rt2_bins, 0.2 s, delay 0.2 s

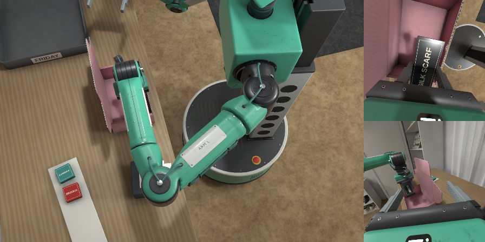R 553 -148 288, 22 97 -12, 98 -22 2, 110. L 475 135 122, 2 -7 -100, -97 -23 0, 56. Base. Camera 333 730 1310, -2 -38 -92, -100 5 0

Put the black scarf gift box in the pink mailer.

0 128 128 128 128 128 128 0 130 116 126 127 129 127 146 128 128 128
